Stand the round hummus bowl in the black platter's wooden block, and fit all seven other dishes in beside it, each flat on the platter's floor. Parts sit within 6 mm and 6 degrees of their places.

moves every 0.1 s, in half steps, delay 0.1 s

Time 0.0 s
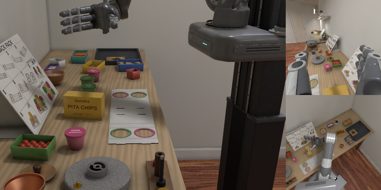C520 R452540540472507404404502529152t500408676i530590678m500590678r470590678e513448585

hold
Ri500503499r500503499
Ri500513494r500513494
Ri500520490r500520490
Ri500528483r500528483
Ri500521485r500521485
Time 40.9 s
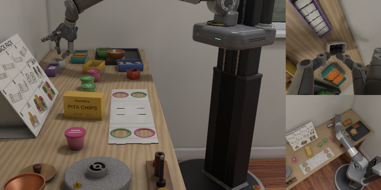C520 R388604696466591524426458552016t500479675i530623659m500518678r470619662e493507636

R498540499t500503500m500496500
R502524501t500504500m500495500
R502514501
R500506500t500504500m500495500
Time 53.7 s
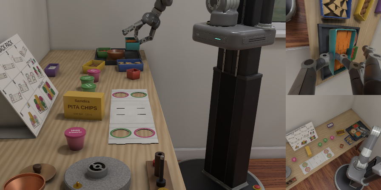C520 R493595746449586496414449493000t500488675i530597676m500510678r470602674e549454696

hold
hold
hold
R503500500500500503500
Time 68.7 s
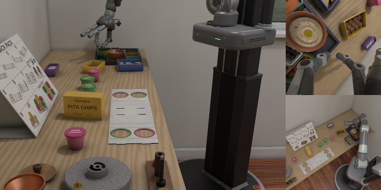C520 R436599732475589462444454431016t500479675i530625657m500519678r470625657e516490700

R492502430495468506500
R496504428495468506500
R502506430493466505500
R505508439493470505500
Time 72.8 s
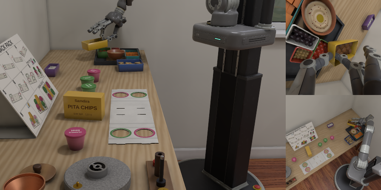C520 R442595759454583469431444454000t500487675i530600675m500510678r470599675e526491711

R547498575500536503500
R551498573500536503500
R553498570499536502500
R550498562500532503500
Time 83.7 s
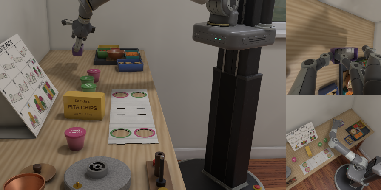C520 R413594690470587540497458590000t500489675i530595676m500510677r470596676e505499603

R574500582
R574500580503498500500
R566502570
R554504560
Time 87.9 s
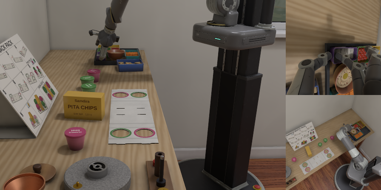C520 R439612719470587539496458591012t500482675i530606670m500517678r470607670e501487630

R501484496t500497501i500512491r500514490
R501466493i500510492
R510452488501500496500i500507494r500506495
R521450481502502491500r500502498
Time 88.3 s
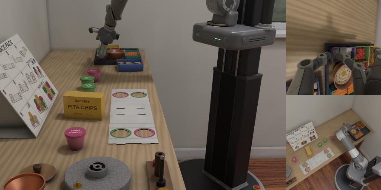C520 R439607718470587539496458591016t500479676i530621660m500518678r470623659e503485628

R540462466506506484500i500503498r500502498
R560478452509510474500r500504496
R570488444512510468500r500504496
R572496444512510468500
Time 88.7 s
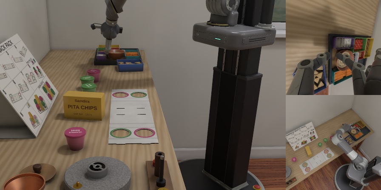C520 R450599710484588544494455589016t500479676i530625657m500518678r470622659e507486611

R574500445513512469500r500504496e528572400
R572502444515512468500
R571504439515510468500
R571508442513510469500
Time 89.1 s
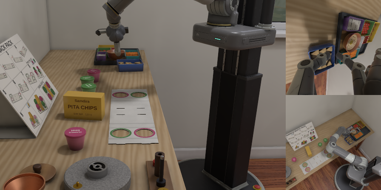C520 R466599697507585553489448585016t500479676i530625657m500518678r470622660e514499590

R564512450512510471500
R554514459511508475500
R539516470507506482500
R525518480503506487500
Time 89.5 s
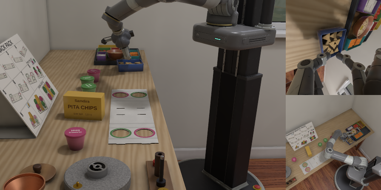C520 R480601687525577559484443581016t500479676i530625657m500518678r470622660e521510577

R512514492
R503506497
hold
R500500500500500500500
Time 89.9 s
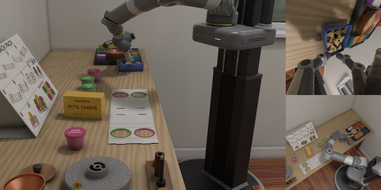C520 R482603685529575559484443581016t500479676i530625657m500518678r470622660e522514576

R500504500
R498524499
R498544499
R500548500
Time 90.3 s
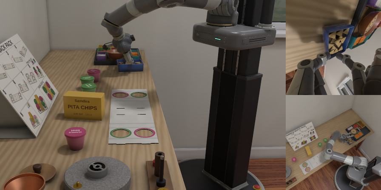C520 R482607685529575559484443581016t500479676i530625657m500518678r470622660e521515576

R500540500t500504500m500496500r500503497
R500526500t500505500m500495500
R500514500t500505500
R500506500t500505500m500495500
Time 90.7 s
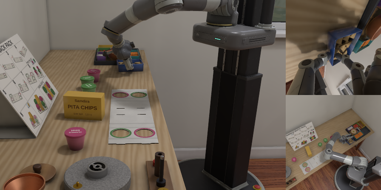C520 R482615685530575559484443580010t500482676i530625657m500515678r470621660e520520576

R500502500t500501500m500495500
Rt500499500m500495500
Rt500501500m500499500
Rt500511496i500497502m500486494r500502498
Rt500520491i500494505m500473485r500498501
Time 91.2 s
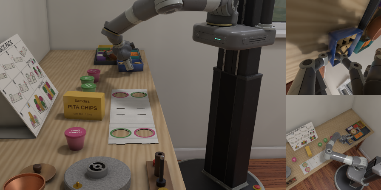C520 R482615685529575559484443581004t500484676i530625657m500511679r470621660e520521576

Rt500526487i500493506m500465478r500495504
Ri500492506r500494505
R500500500i500492506m500465478r500495504
Ri500492506r500496503
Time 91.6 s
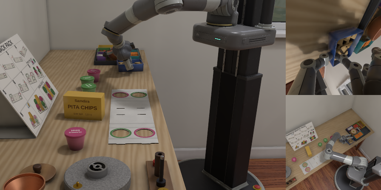C520 R482615685529575559484443581000t500487675i530616664m500510678r470613667e520521577

Ri500492505
Ri500492505r500497502
Ri500492505
Ri500492505
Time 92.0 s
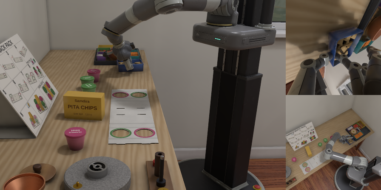C520 R482615685529575559484443581000t500487675i530606670m500510678r470608670e520521576

R500494503i500492504
R502484501e504496495
R500464500e508486494
R500444500i500497501m500464478r500499500
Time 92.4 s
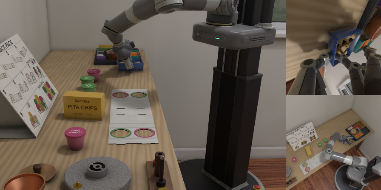C520 R482613685529575559484443581000t500487675i530597675m500510678r470608670e520520576

R506424508502496501500
R514408523503488500500r500498501
R525416545503478500500r500495503
R535440564503470500500
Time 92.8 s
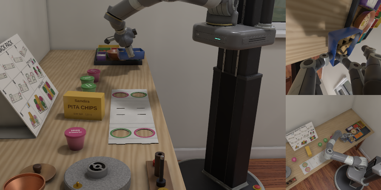C520 R484596689525576560478444580000t500487675i530595676m500510678r470606671e523509575

R538466575503466500500
R536484581504464501500
R531492580504464501500
R527496573504466501500
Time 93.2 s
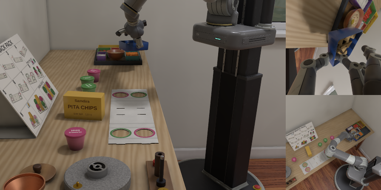C520 R491590706508576565458443571000t500487675i530595676m500510678r470602674e524493581

R523498568503468500500
R519498564502472501500
R514498560503474503500
R513498559503476503500
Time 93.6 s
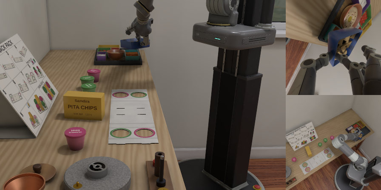C520 R495590721494575565443443560000t500487675i530595676m500510678r470602674e520472604

R511496557502476501500
R507496559500474503500e514450628
R506496561502474504500e514466615
R503496564502472504500e517476609
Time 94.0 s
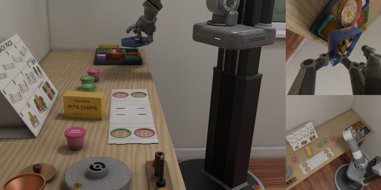C520 R497590734481575564433443547000t500487675i530595676m500510678r470602674e522458631

R502496568500470503500e516484607
R500496574500470503500e515494602
R496496581500468503500e510506599
R494498584499464504500e504516593
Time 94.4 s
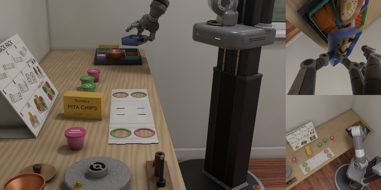C520 R497590749467574558424442531000t500487675i530595676m500510678r470602674e524455654

R491500584499464504500
R487502586500464503500
R484504589500464503500
R484508583499466504500t500522489m500463477r500499500e514538594
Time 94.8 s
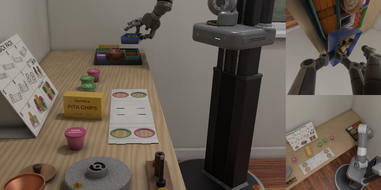C520 R495591768452574547419442509000t500487675i530595676m500510678r470602674e526458675

R481512574499468504500
R484518555500476503500
R489522538500484503500r500497501
R493520520500490503500
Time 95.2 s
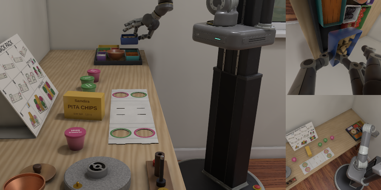C520 R491595781443574535419442492000t500487675i530595676m500510678r470600674e528467692

R498508509r500496502
hold
hold
hold
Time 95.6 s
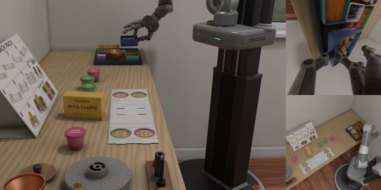C520 R490597783442574533419442490000t500487675i530595676m500510678r470596676e528471696

R500496500500500503500
R500498500500500506500
R501508498501498508500
R501520498501496511500
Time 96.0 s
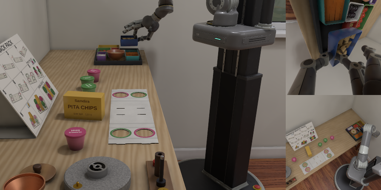C520 R490597783441573533421440490000t500487675i530595676m500510678r470596676e528471696

R501526498502496510500
R501524498
R498526493500500503500
R495528490
